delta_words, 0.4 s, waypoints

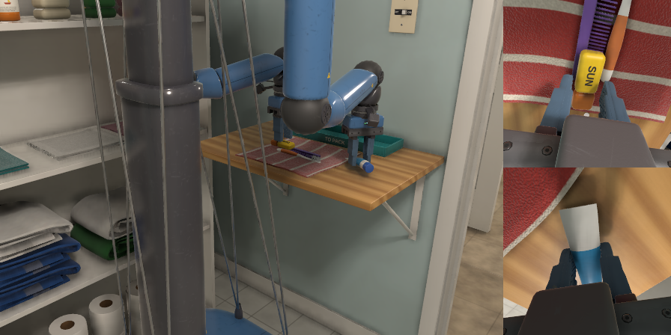R 291 413 1174, 0 100 0, 98 0 22, 30. L 99 399 1347, 0 100 0, -70 0 -71, 33. Base. Camera 447, 0 35 94, 100 -1 0

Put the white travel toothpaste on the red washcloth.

R left 46 up 42 away 39 ccw 13 close 8 L left 47 up 31 near 33 tipaway 2 tipright 2 close 6 B500500500
